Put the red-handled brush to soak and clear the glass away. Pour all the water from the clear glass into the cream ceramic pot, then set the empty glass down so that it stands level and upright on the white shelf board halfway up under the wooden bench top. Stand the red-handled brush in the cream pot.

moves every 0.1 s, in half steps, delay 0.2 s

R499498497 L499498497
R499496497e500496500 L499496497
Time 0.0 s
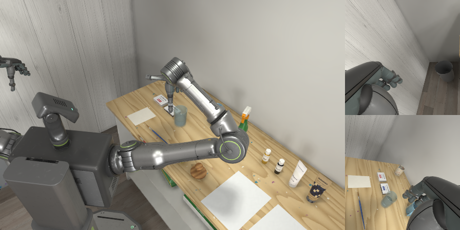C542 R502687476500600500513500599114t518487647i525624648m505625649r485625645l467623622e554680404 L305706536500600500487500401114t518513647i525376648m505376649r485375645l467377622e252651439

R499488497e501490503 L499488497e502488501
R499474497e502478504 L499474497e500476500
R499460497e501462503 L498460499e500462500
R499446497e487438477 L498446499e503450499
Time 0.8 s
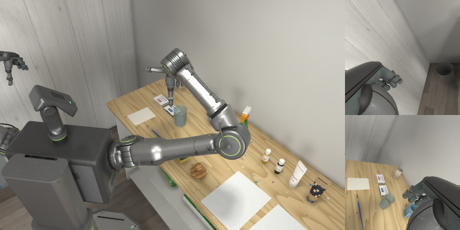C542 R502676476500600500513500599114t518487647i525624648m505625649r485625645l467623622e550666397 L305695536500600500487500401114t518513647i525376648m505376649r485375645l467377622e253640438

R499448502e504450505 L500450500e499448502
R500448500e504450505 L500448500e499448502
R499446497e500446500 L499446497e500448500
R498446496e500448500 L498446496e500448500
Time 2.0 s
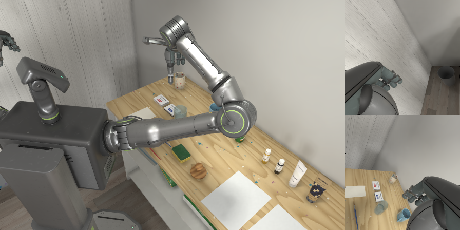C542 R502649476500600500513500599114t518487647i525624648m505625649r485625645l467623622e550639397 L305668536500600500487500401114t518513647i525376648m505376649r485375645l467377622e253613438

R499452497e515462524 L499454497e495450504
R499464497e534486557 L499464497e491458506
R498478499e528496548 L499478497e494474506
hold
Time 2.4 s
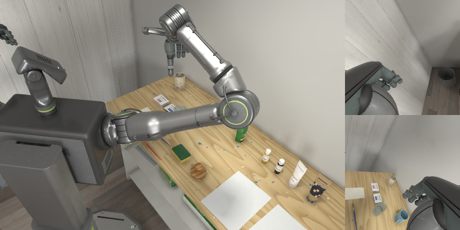C542 R502641476500600500513500599114t518487647i525624648m505625649r485625645l467623622e552632400 L305660535500600500487500401114t518513647i525376648m505376649r485375645l467377622e252605439

hold
hold
hold
L498496496
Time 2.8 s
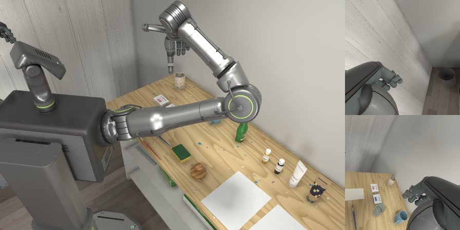C542 R502640476500600500513500599114t518487647i525624648m505625649r485625645l467623622e554632404 L305659536500600500487500401114t518513647i525376648m505376649r485375645l467377622e252604439

R500500500
R500500507501500503500
R500502514
R498504521501498506500
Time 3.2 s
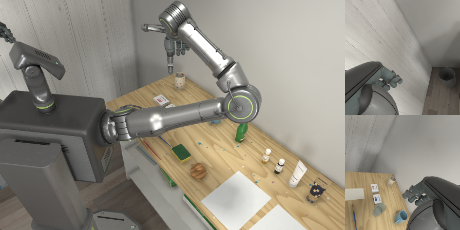C542 R502640477499600500513500599114t518487647i525624648m505625649r485625645l467623622e554632404 L305659536500600500487500401114t518513647i525376648m505376649r485375645l467377622e252604439

R498508525501498506500
R495510533502498508500
R497514541503498509500
R498516547504498512500
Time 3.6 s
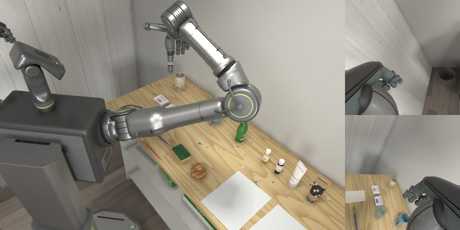C542 R502641481496600500512500599114t518487647i525624648m505625649r485625645l467623622e554632405 L305659536500600500487500401114t518513647i525376648m505376649r485375645l467377622e252604439

R496520553503498514500e520528549
R497524558503498514500e514522536
R498526561503498517500e513520531
R497530563505498518500e514526533
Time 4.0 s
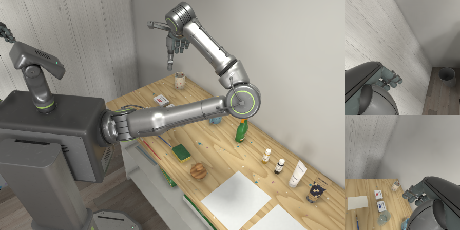C542 R501645490488599501511500599114t518487647i525624648m505625649r485625645l467623622e557636412 L305659536500600500487500401114t518513647i525376648m505376649r485375645l467377622e252604439

R498534568504500519500e514534536
R498540571505500521500e516536537
R500544575505500521500e518540538
R502550576506502523500e517546536
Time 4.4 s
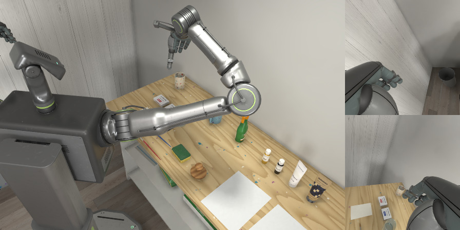C542 R500650502478597503510499600114t518487647i525624648m505625649r485625645l467623622e560641418 L305659535500600500487500401114t518513647i525376648m505376649r485375645l467377622e252604439

R504556577506502523500e517550533
R506560574505504525500e516556530
R507566572507504526500e517558528
R508570570507506526500
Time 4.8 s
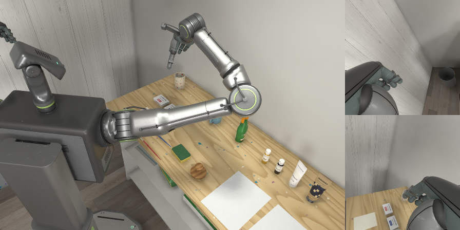C542 R500660515465593505510499599114t518487647i525624648m505625649r485625645l467623622e563649424 L305659536500600500487500401114t518513647i525376648m505376649r485375645l467377622e252604439

R512576568507508526500
R514580565507508526500
R518584560508510527500
R521588555508512527500
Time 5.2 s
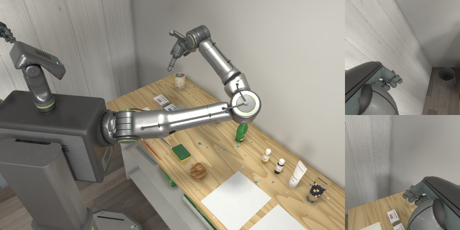C542 R502672527451587509514498599114t518487647i525624648m505625649r485625645l467623622e565661428 L305659536500600500487500401114t518513647i525376648m505376649r485375645l467377622e252604439

R524592547507514526500
R525594541507514526500
R527596535508514524500
R529598529508516524500
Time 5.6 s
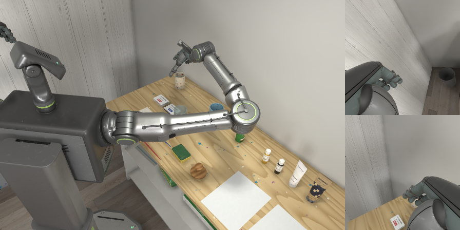C542 R505687537438577515521497598114t518487647i525624648m505625649r485625645l467623622e566673428 L305659536500600500487500401114t518513647i525376648m505376649r485375645l467377622e252604439

R530598520506518523500
R532598514505518521500
R533598505507518519500
R533596501507518519500
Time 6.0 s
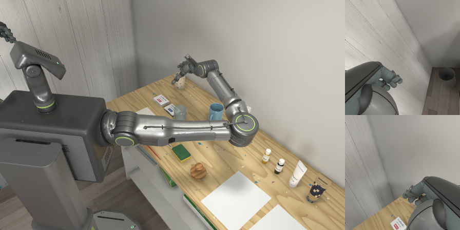C542 R510703542430567524530497595114t518487647i525624648m505625649r485625645l467623622e567686424 L305659536500600500487500401114t518513647i525376648m505376649r485375645l467377622e252604439

R533596493505518518500
R532592488505518518500
R531588482504518515500
R532584478506518513500
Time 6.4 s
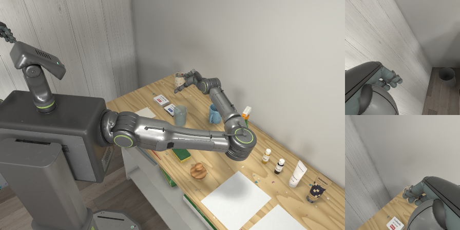C542 R515719542426558533540498592114t518487647i525624648m505625649r485625645l467623622e565698417 L305659536500600500487500401114t518513647i525376648m505376649r485375645l467377622e252604439

R529580474504516512500
R528574473505516511500
R524570471503514509500
R523564470503514509500
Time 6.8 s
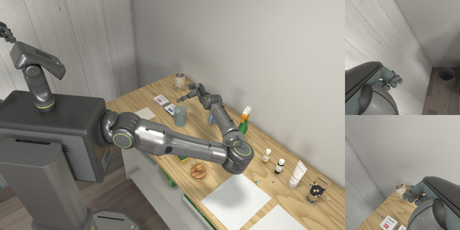C542 R520733539425551542548499587114t518487647i525624648m505625649r485625645l467623622e562707409 L305659536500600500487500401114t518513647i525376648m505376649r485375645l467377622e252604439

R521558468503514507500
R518552469503512507500
R517544471502510504500
R513538473502510504500
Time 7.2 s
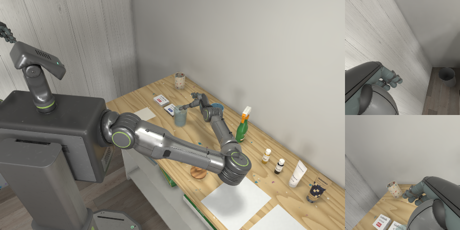C542 R524743535427547549555499583114t518487647i525624648m505625649r485625645l467623622e559713402 L305659536500600500487500401114t518513647i525376648m505376649r485375645l467377622e252604439

R512532475502508504500
R509526480502506504500
R507520483501506503500
R503514488
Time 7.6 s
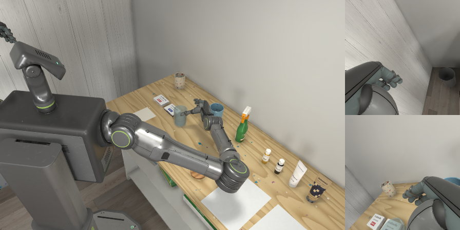C542 R527749531428544553559500581114t518487647i525624648m505625649r485625645l467623622e557717397 L305659536500600500487500401114t518513647i525376648m505376649r485375645l467377622e252604439

R501508491
hold
hold
hold
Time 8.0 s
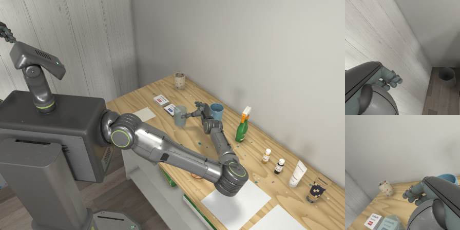C542 R528751530429544555561500579114t518487647i525624648m505625649r485625645l467623622e556718395 L305659536500600500487500401114t518513647i525376648m505376649r485375645l467377622e252604439

hold
hold
R498494496
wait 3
R494504501
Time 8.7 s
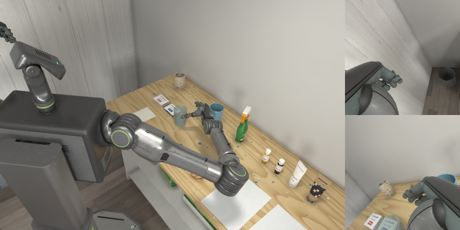C542 R528751529429544554561500579114t518487647i525624648m505625649r485625645l467623622e557717395 L305659536500600500487500401114t518513647i525376648m505376649r485375645l467377622e252604439

R488510507t500502501i500498501m500498500r500498500l500499501
R482520512t500505501i500495501m500495500r500495500l500497502
R476528518i500495501m500495500r500495500
R471536522t500505500i500496500m500495500r500495500l500497501
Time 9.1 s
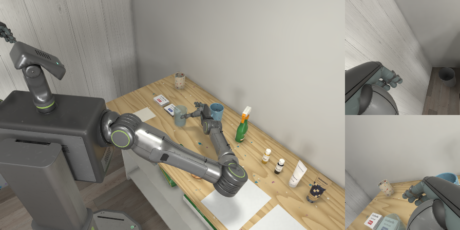C542 R526752530429544554561500579114t518490648i525621649m505622649r485623645l467622623e555721396 L305659536500600500487500401114t518513647i525376648m505376649r485375645l467377622e252604439

R469540525t500505501i500499500m500499500r500496500l500497502
R466542525t500515502i500494501m500497500r500497500
R466540525t500502500i500498500m500497500r500498500l500499500
R467534524i500501500m500499500r500498500
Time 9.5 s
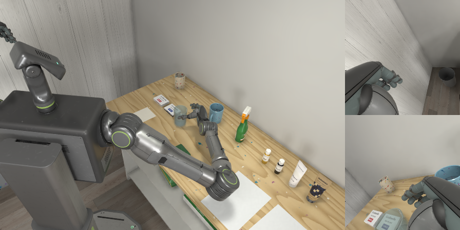C542 R521759535429544555561500579101t518499649i525616650m505618649r485617645l467616626e549735399 L305659536500600500487500401114t518513647i525376648m505376649r485375645l467377622e252604439

R469528520t500505500i500497500m500497500r500497500l500499501
R474522517t500499499i500499499m500497500r500498500
R478518514t500499499i500498499m500497500r500498500l500499501
R483510510t500501500i500501500r500499500
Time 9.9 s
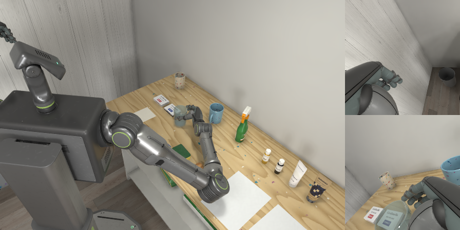C542 R516765538429544554561500579093t518503649i525613650m505614649r485614645l467615626e542745403 L305659536500600500487500401114t518513647i525376648m505376649r485375645l467377622e252604439

R488506507t500499500i500499500
R493504503i500499500
hold
hold
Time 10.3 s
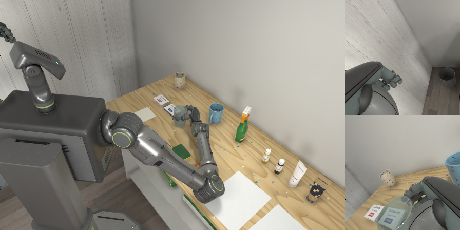C542 R514767540429544554561500579095t518500648i525612649m505613649r485613645l467614627e539749405 L305659536500600500487500401114t518513647i525376648m505376649r485375645l467377622e252604439

Rt500499500
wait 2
Rt500503500i500497500m500496500r500496500l500497501
Rt500504500i500495500m500495500r500495500l500496502
Rt500504500i500495500m500495500r500495500l500495502
Rt500504500i500495500m500495500r500495500l500495501
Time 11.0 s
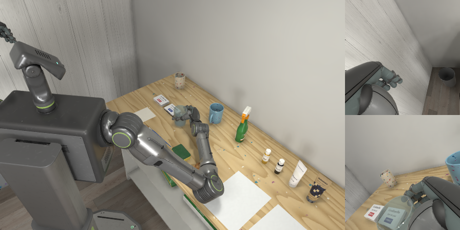C542 R514767540429544554561500579093t518501648i525611649m505611649r485611645l467610628e539749405 L305659536500600500487500401114t518513647i525376648m505376649r485375645l467377622e252604439

Rt500504500i500495500m500495500r500495500l500496501
Rt500504500i500495500m500495500r500495500l500495500
Rt500504500i500495500m500495500r500495500l500495500
Rt500504500i500495500m500495500r500495500l500495500
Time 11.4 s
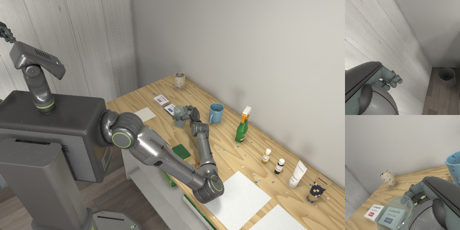C542 R514767540429544554561500579081t518506648i525604649m505604649r485604645l467605630e539749405 L305659536500600500487500401114t518513647i525376648m505376649r485375645l467377622e252604439

Rt500504500i500495500m500495500r500495500l500495500
Rt500504500i500501500m500501500r500495500l500496500
Rt500505500i500498500m500499500l500499500
Rt501516499i500493499m500496499r500499500l500501500
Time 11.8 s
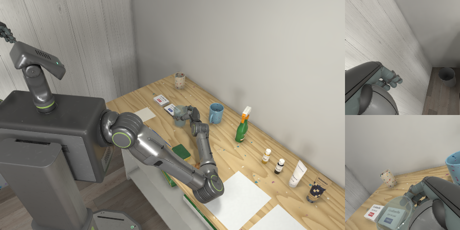C542 R514767540429544554561500579073t518509648i525599649m505600649r485598645l467597630e539749405 L305659536500600500487500401114t518513647i525376648m505376649r485375645l467377622e252604439

Rt501526498i500487499m500493499r500497500
Rt501528497i500487499m500493499r500496500
Rt501529496i500485499m500491499l500499500
Rm500490499l500498500
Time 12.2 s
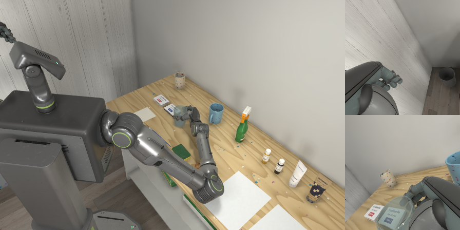C542 R514767540429544554561500579070t518511648i525598649m505600649r485598645l467597630e539749405 L305659536500600500487500401114t518513647i525376648m505376649r485375645l467377622e252604439

hold
Rt500528496
hold
hold
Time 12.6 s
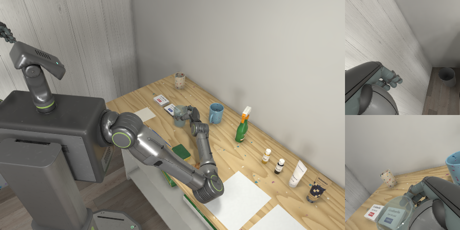C542 R514767540429544554561500579070t519512648i525598649m505600649r485598645l467595630e539749405 L305659536500600500487500401114t518513647i525376648m505376649r485375645l467377622e252604439

hold
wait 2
R502498497
hold
hold
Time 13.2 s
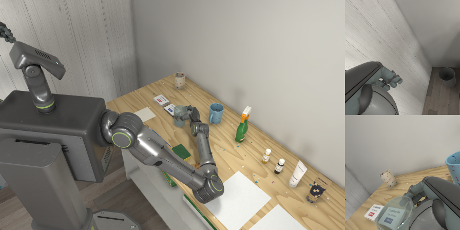C542 R514767540429544554561500579070t519511648i525598649m505599649r485598645l467595630e539749405 L305659536500600500487500401114t518513647i525376648m505376649r485375645l467377622e252604439

hold
R501492498
R499482497
R498468499
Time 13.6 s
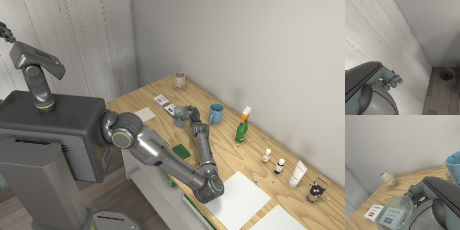C542 R514767540429544554561500579070t519511648i525598649m505599649r485598645l467595630e540749405 L305659536500600500487500401114t518513647i525376648m505376649r485375645l467377622e252604439

R498456499
R498452499
R499452497
R497460498
